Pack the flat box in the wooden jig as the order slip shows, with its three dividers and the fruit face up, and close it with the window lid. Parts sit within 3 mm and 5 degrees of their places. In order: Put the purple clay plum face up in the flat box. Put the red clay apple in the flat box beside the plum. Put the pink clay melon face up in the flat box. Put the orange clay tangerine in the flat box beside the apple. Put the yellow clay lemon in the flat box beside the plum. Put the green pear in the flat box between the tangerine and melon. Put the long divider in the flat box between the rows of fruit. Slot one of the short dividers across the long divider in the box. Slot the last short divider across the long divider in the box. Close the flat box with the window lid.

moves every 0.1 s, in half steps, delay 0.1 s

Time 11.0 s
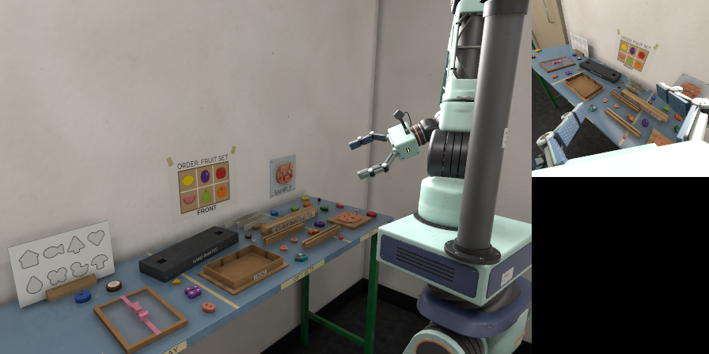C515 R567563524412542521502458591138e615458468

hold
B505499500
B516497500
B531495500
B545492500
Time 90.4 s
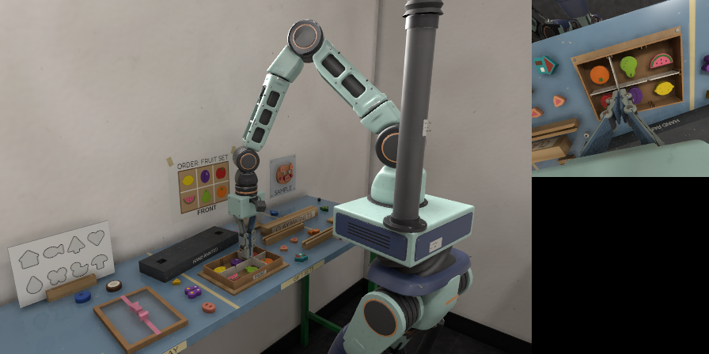C515 R484626499498600500431499427001e527480505

R500504500500500500506
hold
hold
hold
hold
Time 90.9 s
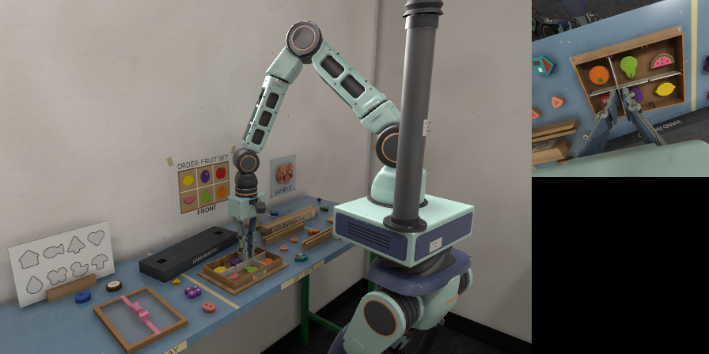C515 R484627499498600500431499428012e526480505

R500484500
R502466500
R511452504497492497500
R517448512492480492510e546484545
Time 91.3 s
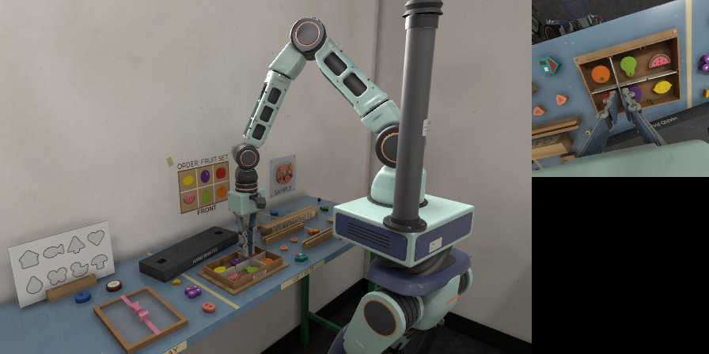C515 R485621499499600499433499426012e531476506

R513452544488464482500e542506574
R506458575484448475500
R499468597484438467500
R495476610487434462500
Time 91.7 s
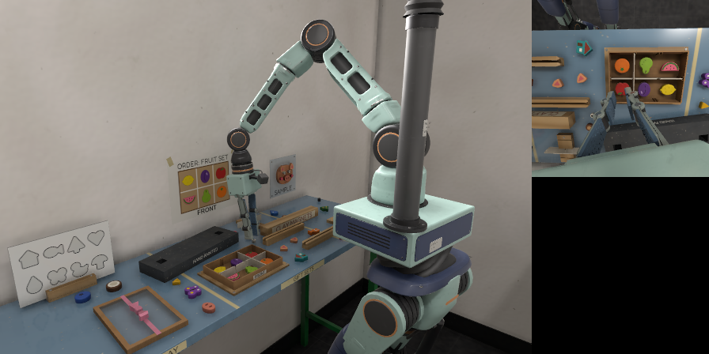C515 R487611513518598493462500407022e537481522

R493486615491430461500
R493494617497430460500
R493500617503430460500
R490506613507432461500
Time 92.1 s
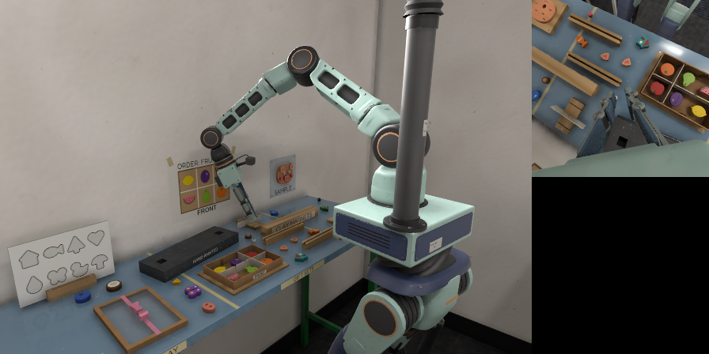C515 R486609535544590502507499400022e529494528

R491510615514432464500
R489516618518430465500
R482526615521434468500
R476534605521444476500e466554488
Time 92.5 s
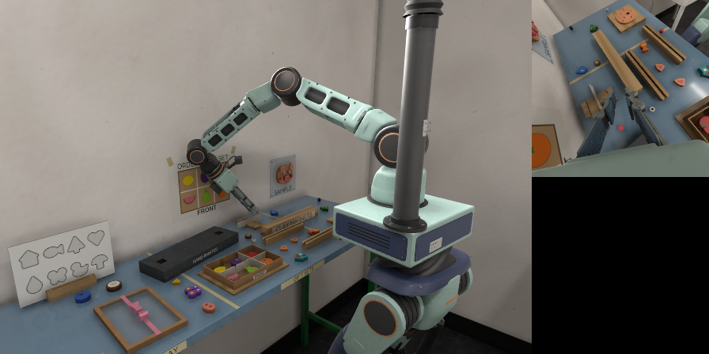C515 R484611559557574535553499415022e517508526

R475532576515462486500e478546495
R479526548509478494500
R487516524
hold
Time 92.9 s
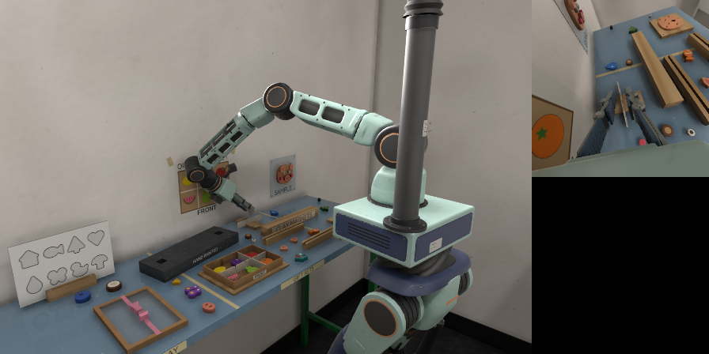C515 R479618574553565554572499430022e511519524

hold
hold
hold
R500512498
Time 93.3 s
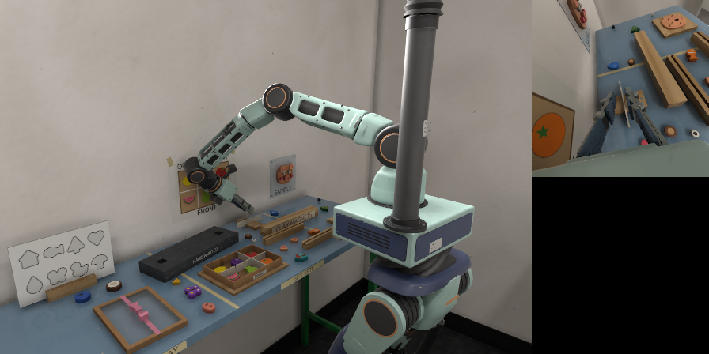C515 R479618574553565555572500430022e511519524

R500524498500498498500
R500530498498498499500
R500528500
R502524500
